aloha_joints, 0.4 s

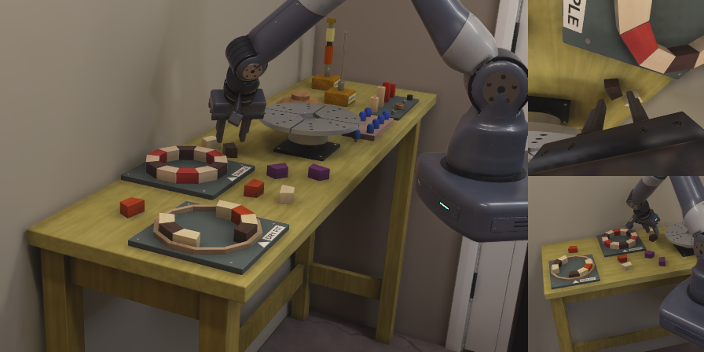R joints 21 49 85 -43 42 98, 510 -283 48, 2 -50 -87, 100 4 0, 40. Torso joints 541. Base. Camera 807 1270 552, -22 -91 -35, -98 22 5
[0.369, 0.861, 1.476, -0.753, 0.735, 1.713, 0.36, 0.541, 0.000, 0.000, 0.000]

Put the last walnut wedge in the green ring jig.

[0.377, 0.906, 1.468, -0.783, 0.704, 1.747, 0.36, 0.541, 0.000, 0.000, 0.000]
